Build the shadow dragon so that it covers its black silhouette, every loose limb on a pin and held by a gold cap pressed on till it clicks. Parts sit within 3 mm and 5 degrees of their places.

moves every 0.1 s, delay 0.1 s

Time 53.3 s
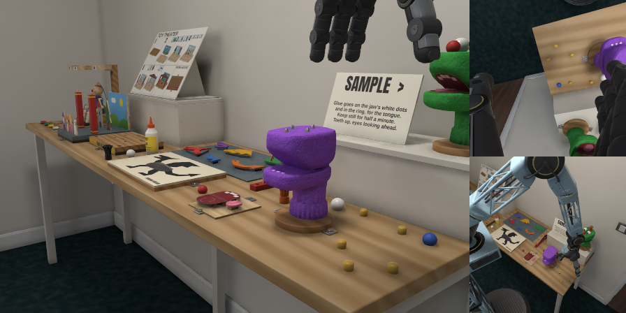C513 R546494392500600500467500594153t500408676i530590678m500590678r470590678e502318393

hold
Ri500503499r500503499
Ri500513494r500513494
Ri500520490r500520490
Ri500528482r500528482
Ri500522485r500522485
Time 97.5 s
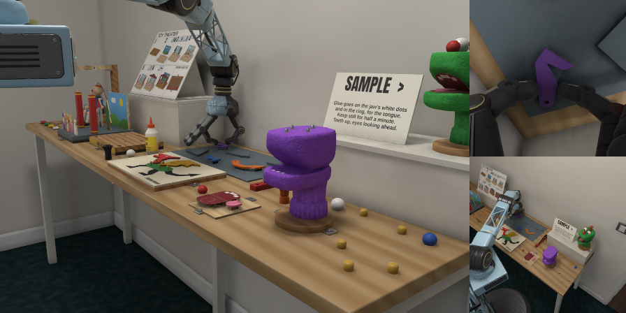C513 R489573630496600499403496475024t500476658i530624657m500522660r470622659e462455530

Rt500503500m500495500
Rt500499499m500499499
Rt500500499i500499501m500498499r500501499
Ri500497502m500498498r500499501
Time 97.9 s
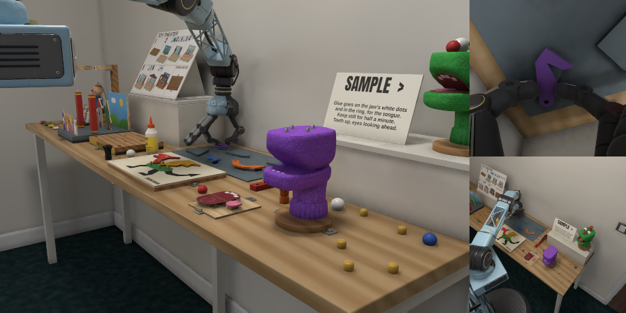C513 R489573630496600499403496475021t500476658i530624657m500520660r470622659e462455530

Rt500502499i500496503m500497499
Rr500499501
R500493499i500495504
R499485497r500499501
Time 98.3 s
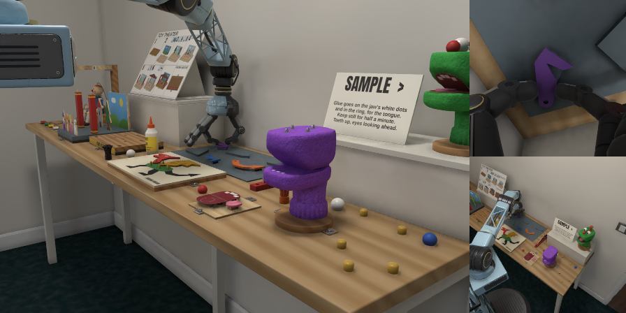C513 R489573630496600499403496475021t500476658i530620661m500519660r470621661e462455530

R495479489500502500500
R490479479500504501500
R486483470500506501500
R483488463499508500500
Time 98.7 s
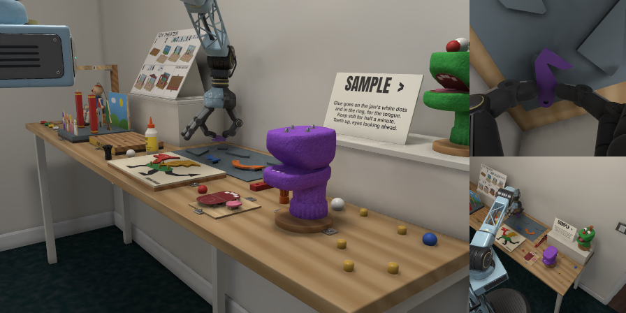C513 R486565624496600500402496479021t500476658i530616664m500519660r470620661e464441528

R480492458499509500500
R478494454499509500500e492450486
R476495450499510501500
R475496449499511501500
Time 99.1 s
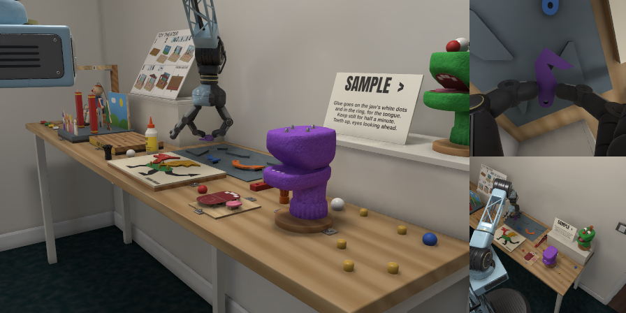C513 R477562606496600501400496492021t500476658i530616664m500519660r470620661e462418522

R475498449499511501500
R476499449499510500500
R475499449499510500500
R475499449499511501500
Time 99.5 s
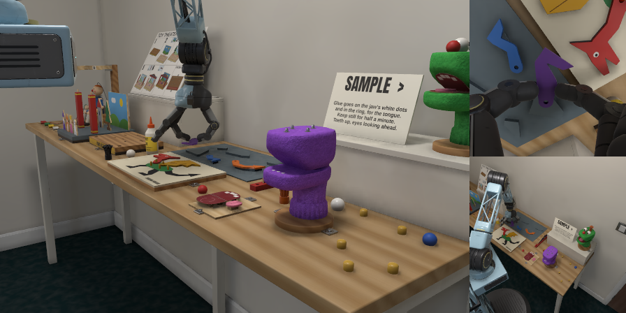C513 R465561581496600502401496511021t500476658i530616664m500519660r470620661e456398514

R476500449499511501500
R476501450499510500500
R475501450499510500500
R475502449499510501500
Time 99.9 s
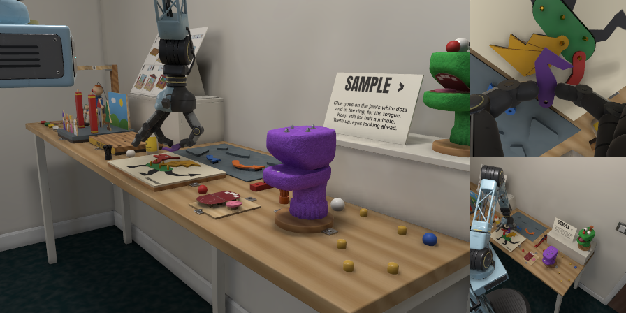C513 R456561562496600502403496525021t500476658i530616664m500519660r470620661e452390510

R477503451499510501500
R480505457499509500500
R484508467499507500500
R490512480499504500500
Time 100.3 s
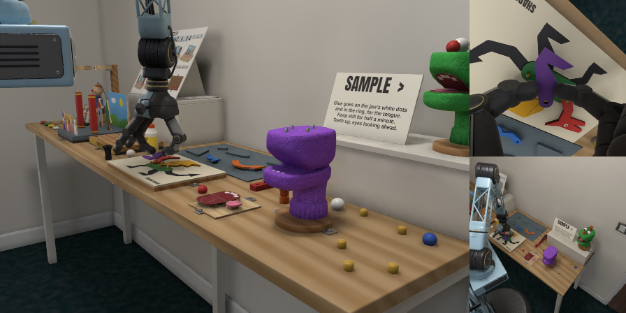C513 R445564541496600502408496540021t500476658i530616664m500519660r470620661e445383508

R496512490499502500500
R498507496
hold
hold
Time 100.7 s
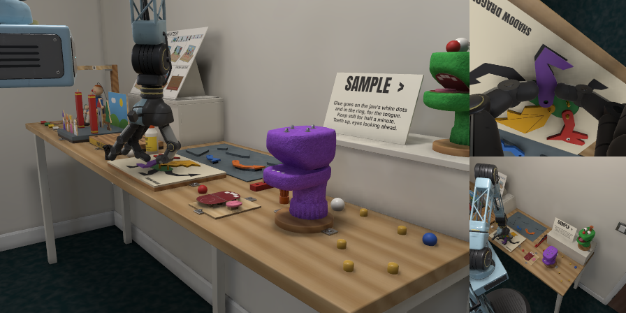C513 R444567538496600502409496542021t500476658i530616664m500519660r470620661e444385510

hold
R501501501500499500500
R502502500500498500500
R502503500
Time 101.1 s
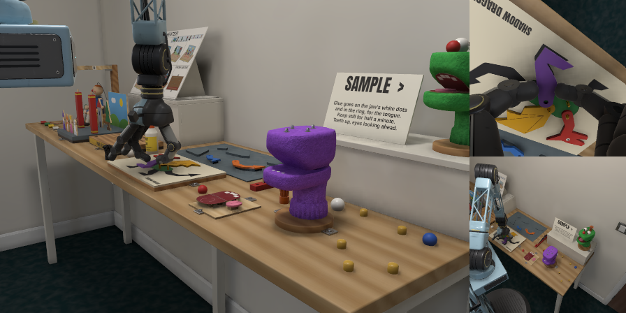C513 R444567538496600502408496540021t500476658i530616664m500519660r470620661e445386510

R501504500
R500506500
R500508500
R500509500
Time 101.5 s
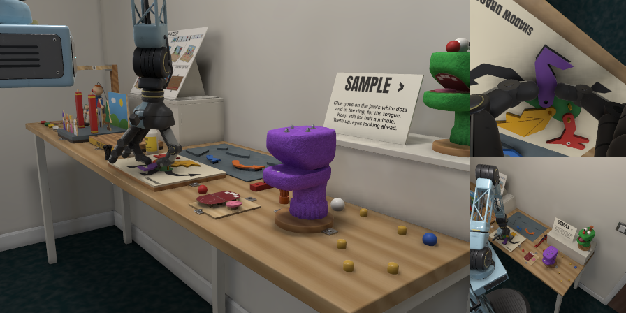C513 R445570538496600502408496540021t500476658i530616664m500519660r470620661e445387511

R500507500
R500504500
hold
hold
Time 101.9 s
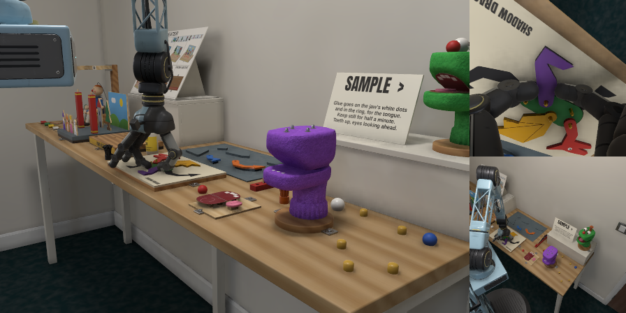C513 R445572539496600502408496540021t500476658i530616664m500519660r470620661e446390513

R500499500t500501499m500498499
Rt500501500m500499500
Rt500499500m500501500
R500499500
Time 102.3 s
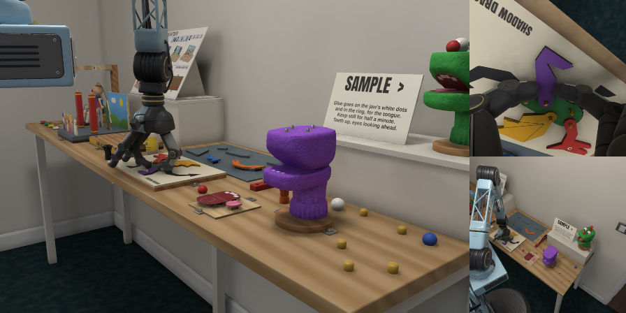C513 R445572539496600502408496540021t500476658i530616664m500519660r470620661e446390513

Rt500498500m500502500
Rt500496500i500503497m500505500r500502498
Ri500506495m500506500r500503497
Ri500507495r500504496
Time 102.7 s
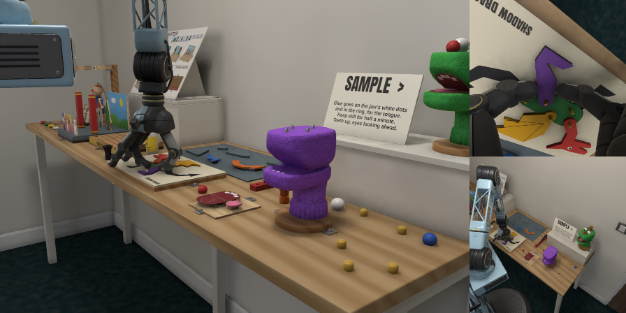C513 R445572539496600502408496540028t500473658i530618662m500524660r470620662e445390513

Ri500506496
R500499499
R501492499i500501499r500503497
R503485500500502500500t500503500m500498500r500505495
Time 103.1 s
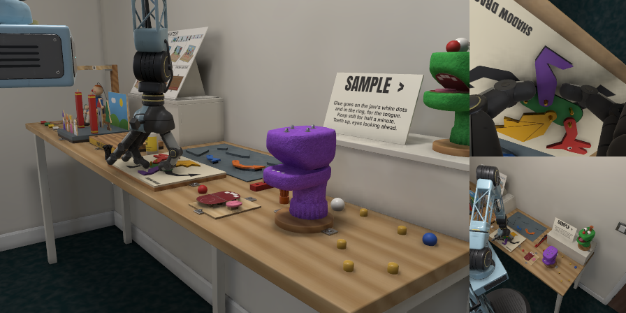C513 R445571538496600501408496540031t500472658i530623658m500526660r470619662e445390513

R510481502500509501500t500502500
R518482504500518501500i500500499m500498499r500504496
R528486506501527501500i500502498m500498500r500506495e508490488
R533490507501532501500i500503497e509495492
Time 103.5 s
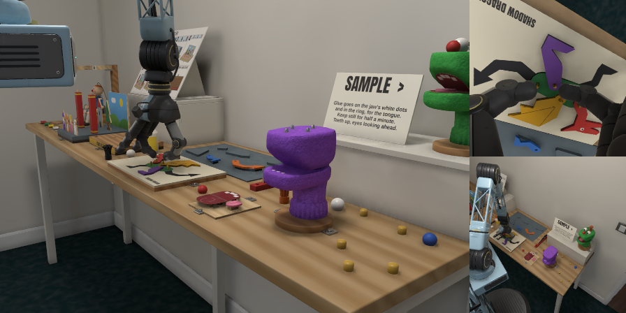C513 R450564540496600503418495556028t500474658i530621661m500524660r470618662e447384507

R536494508501534501500i500503497m500498499r500504496e512499494
R537497508500535500500t500501500i500505496m500499500r500503497e511501496
R536498508500535500500m500499500e509503498
R536498508501534500500t500501499i500503497m500498499r500498501e505503500
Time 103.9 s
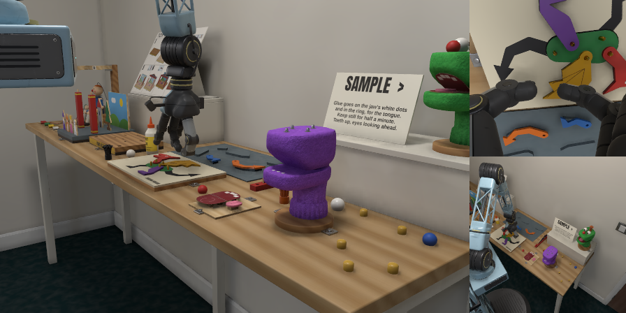C513 R468561544497600506463494593026t500474658i530621660m500523660r470624658e453383505

R535499507501534500500i500503497m500499500r500501499
R536499507501534500500t500501499i500501499m500498499r500499501
R535500508501535500500t500501500i500504496m500500501r500503498
R535501508501535499500i500504497m500499500r500500501
